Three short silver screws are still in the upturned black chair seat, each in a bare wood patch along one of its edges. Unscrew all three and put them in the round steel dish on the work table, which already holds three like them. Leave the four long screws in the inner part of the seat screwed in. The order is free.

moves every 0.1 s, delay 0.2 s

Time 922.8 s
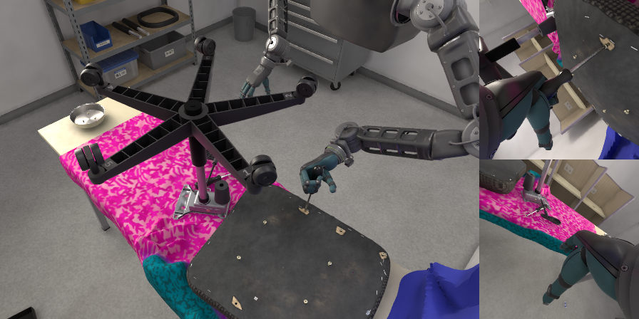C545 R517718560499600500420500440096t515488623i521606624m504606625r487607622e539616648 L552696412488521403596478484025t477506613i520464572m505466570r491472566e643634407

L498500501499504500500
L494500501499511500500
L494501500500516501500
L493501501500518501500
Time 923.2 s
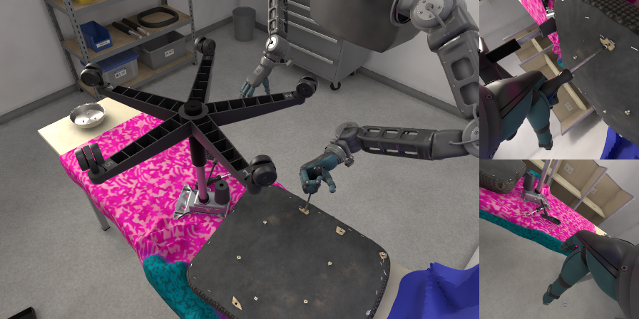C545 R517718560499600500420499440096t515488623i521606624m504606625r487607622e539616648 L552696412486521403596478481025t477506613i520464572m505466570r491472566e644633406

L492501502500518500500
L492501503500518500500
L493501503500518500500
L494501503500518501500
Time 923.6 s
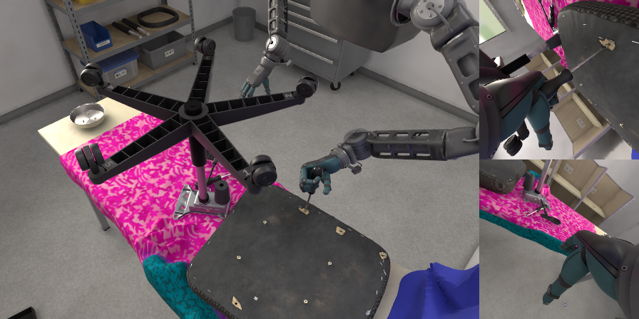C545 R517718560499600500420499440096t515488623i521606624m504606625r487607622e539616648 L548696413463521410589478459025t477506613i520464572m505466570r491472566e648626404

L495501503500514501500
hold
hold
hold
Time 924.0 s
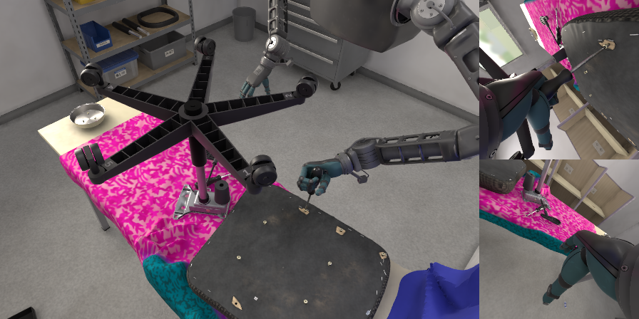C545 R517718560499600500420499440096t515488623i521606624m504606625r487607622e539616648 L545696415442521421576479439025t477506613i520464572m505466570r491472566e651621403

L500500500
L499500502499504501500
L495500504499512501500
L493500504500517501500
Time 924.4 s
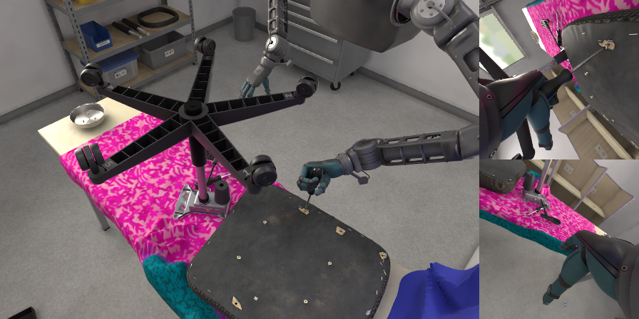C545 R517718560499600500420499440096t515488623i521606624m504606625r487607622e539616648 L544696415441521422575479438025t477506613i520464572m505466570r491472566e651620402

L493501505500518500500
L494501506500518500500
L495500507500519501500
L495500507500519501500
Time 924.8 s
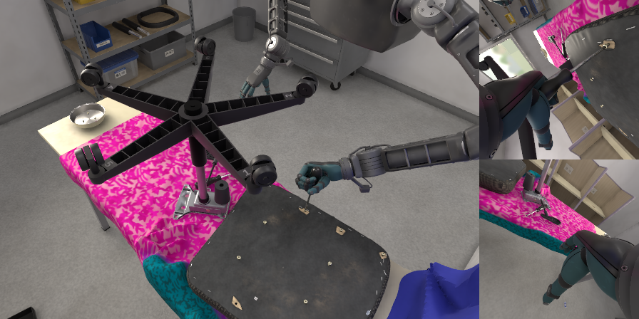C545 R517718560499600500420499440096t515488623i521606624m504606625r487607622e539616648 L541696418424521438558478422025t477506613i520464572m505466570r491472566e652617402

L494500507500518500500
L495501506501518500500
L496500507501519501500
L497500508500519501500
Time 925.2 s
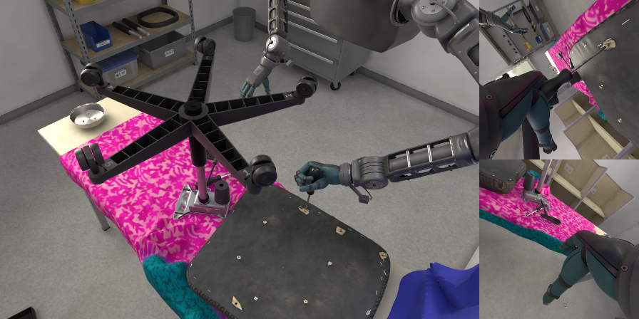C545 R517718560499600500420499440096t515488623i521606624m504606625r487607622e539616648 L539696422411521460535478409025t477506613i520464572m505466570r491472566e651615400

L497500509500519501500
L497500509500519500500
L498500509500519500500
L498501509500518500500
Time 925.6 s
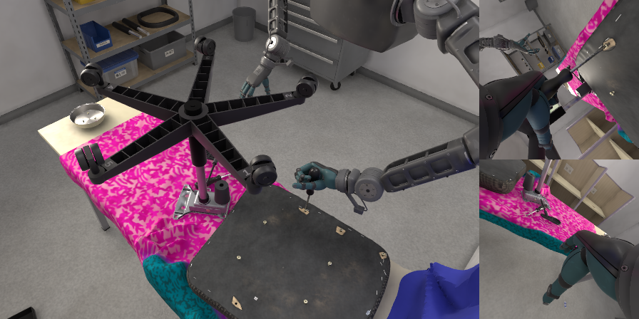C545 R517718560499600500420499440096t515488623i521606624m504606625r487607622e539616648 L537696426403520486509478403025t477506613i520464572m505466570r491472566e646612397

L498501508501518500500
L500499506501515501500
L500499503500508501500
hold
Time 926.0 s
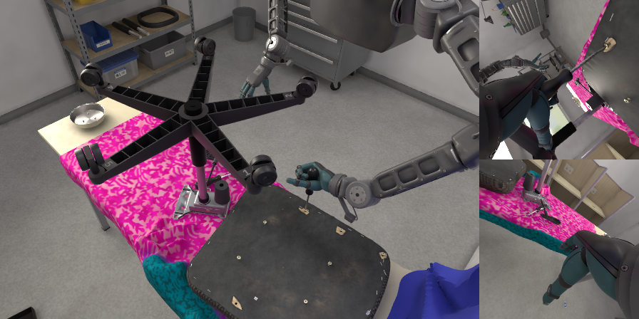C545 R517718560499600500420499440096t515488623i521606624m504606625r487607622e539616648 L537696430403521512484479404025t477506613i520464572m505466570r491472566e637609394

hold
hold
L500501499500496500500
L500501495500488500500
